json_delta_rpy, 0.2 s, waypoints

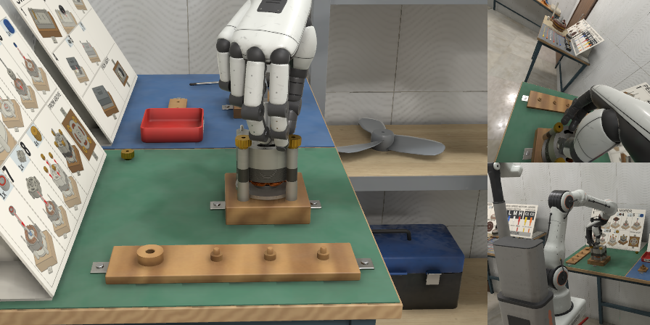R 594 10 127, -1 0 -100, 51 86 0, 26, tips 22 42 177, 34 91 178, 8 88 177, -14 57 94, -30 56 84. Camera 729 882 450, -9 -92 -39, -100 10 0

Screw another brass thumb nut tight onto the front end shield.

{"arm": {"position": {"x": 3.5, "y": 19.9, "z": 0.0}, "rotation": {"roll": -0.2, "pitch": -0.2, "yaw": 0.0}, "thumb": {"thumb_x": -0.2, "thumb_y": -0.1, "thumb_z": 0.0}, "index": {"index_x": -1.0, "index_y": -3.0, "index_z": -1.0}, "middle": {"middle_x": 0.3, "middle_y": 2.0, "middle_z": 0.6}, "ring": {"ring_x": -0.1, "ring_y": 0.0, "ring_z": -0.8}, "little": {"little_x": -0.4, "little_y": 0.1, "little_z": -0.7}}}
